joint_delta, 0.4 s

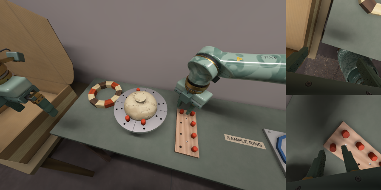R joints 116 33 -103 108 -114 96 -91, 523 -120 55, -1 0 -100, -69 -73 1, 36. L joints 137 91 -100 137 150 -130 94, 379 370 149, 0 0 -100, 0 -100 0, 110. Torso joints 167. Base. Camera 248 12 430, 65 10 -76, 15 -99 0

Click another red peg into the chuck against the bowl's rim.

R492499496498493492504500 L500500500500499500500500 B500500500
